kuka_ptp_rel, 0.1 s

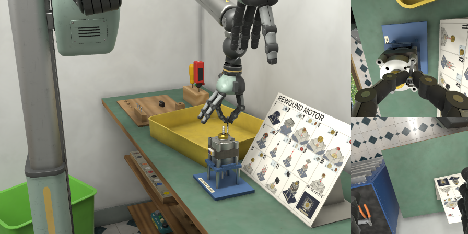R joints 8 133 -14 106 -73 39 13, 362 -561 1348, 0 0 -100, 0 100 0, 126, tips 0 -75 145, 23 74 147, 0 74 147, -23 74 147. L joints 89 -1 -112 81 -69 7 -8, 469 -55 1023, -9 0 -100, 100 -2 -9, 0, tips 0 11 145, 23 -86 142, 0 -7 146, -23 -86 142. Torso joints 940. Base. Camera 13 -1437 1528, 19 93 -32, 98 -21 -3

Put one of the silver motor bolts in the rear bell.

; hold
